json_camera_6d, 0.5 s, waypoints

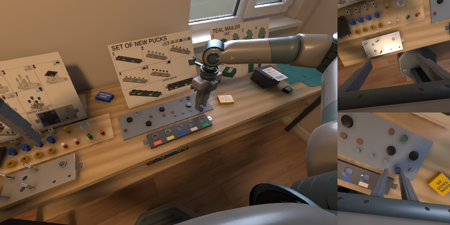R 153 -35 691, -1 65 76, 81 -44 39, 31. L -381 76 326, 0 65 76, 96 -22 19, 128. Camera 1312, 0 -65 -76
{"right": {"position": [0.153, -0.035, 0.691], "rotation": [-0.592, -0.612, 0.524, 0.806, -0.445, 0.391], "gripper": 0.031}, "left": {"position": [-0.381, 0.076, 0.326], "rotation": [-0.295, -0.725, 0.623, 0.955, -0.224, 0.192], "gripper": 0.128}}

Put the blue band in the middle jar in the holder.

{"right": {"position": [0.164, -0.028, 0.712], "rotation": [-0.597, -0.610, 0.521, 0.802, -0.455, 0.387], "gripper": 0.031}, "left": {"position": [-0.381, 0.076, 0.326], "rotation": [-0.295, -0.725, 0.622, 0.955, -0.223, 0.193], "gripper": 0.128}}
